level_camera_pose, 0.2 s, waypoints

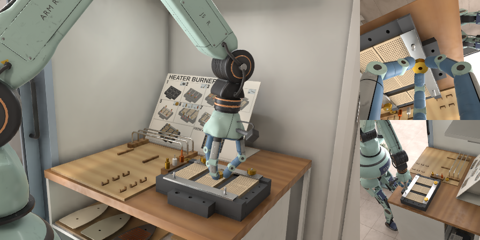R 97 303 735, -8 100 -2, -100 -8 -5, 19, tips 0 -17 146, 15 8 146, -16 8 146. Base. Camera 405, 0 24 97, 100 -2 0
R524576434492600498400492495019t500500500i500500500m500500500 B500500500

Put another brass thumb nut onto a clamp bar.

R528579432492600498401492493004t500507497i491495496m510494495
